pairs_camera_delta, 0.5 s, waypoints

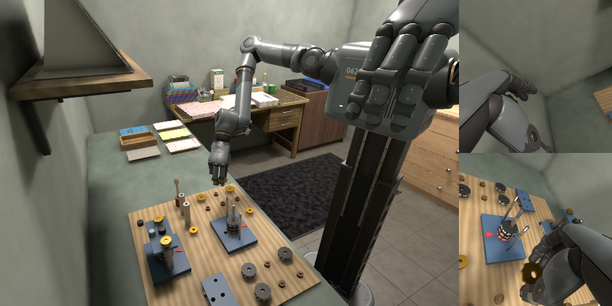R -27 95 922, -1 88 47, -27 45 -85, 35, tips 17 20 124, 26 71 125, 6 72 124, -14 43 56. L 191 -63 303, -1 88 48, 76 -31 58, 96, tips 17 13 122, 29 -106 123, 6 -107 125, -18 -107 121. Base. Camera 674, 1 -88 -48

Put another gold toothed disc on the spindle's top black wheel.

R: position x=+44 y=+43 z=-130 rotation rx=-0.2 ry=-0.1 rz=+0.0 grip=-15 thumb thumb_x=+1 thumb_y=+13 thumb_z=-2 index index_x=-1 index_y=-7 index_z=-1 middle middle_x=+0 middle_y=-5 middle_z=-1 ring ring_x=+0 ring_y=+0 ring_z=+0 | L: position x=+0 y=+0 z=+0 | base forward=+0 left=+0 turn_left=+0.0
